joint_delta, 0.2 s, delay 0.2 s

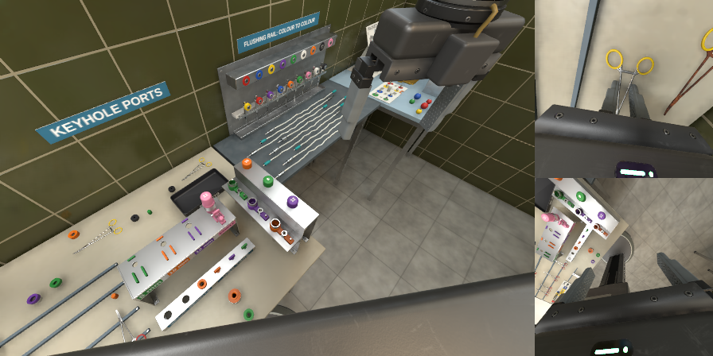R joints 144 35 -89 130 -84 55 -171, 327 -206 522, 0 0 -100, 0 -100 0, 110. L joints 47 80 -122 40 -21 41 38, 174 855 12, 0 0 -100, 69 72 0, 20. Torso joints 830. Base. Camera 124 -12 699, 61 -9 -79, -14 -99 0

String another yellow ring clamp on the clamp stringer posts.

L525510494512477493481497 B500500500
